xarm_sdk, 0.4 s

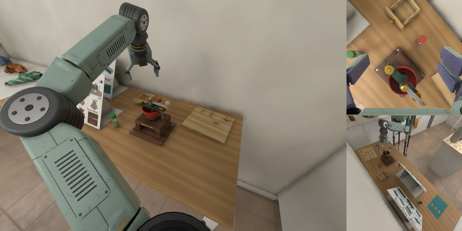R 838 147 278, 38 9 -92, 37 -93 6, 114. Base. Camera 240 0 534, 76 1 -64, 1 -100 0
arm.set_servo_cartesian([838.0, 146.8, 277.5, 176.2, -22.7, 23.0])
arm.set_gripper_position(805)
base.move(0.0, 0.0, 0.0)

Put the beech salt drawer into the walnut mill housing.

arm.set_servo_cartesian([838.5, 147.0, 276.9, 176.1, -22.6, 23.0])
base.move(48.5, 65.0, -1.8)
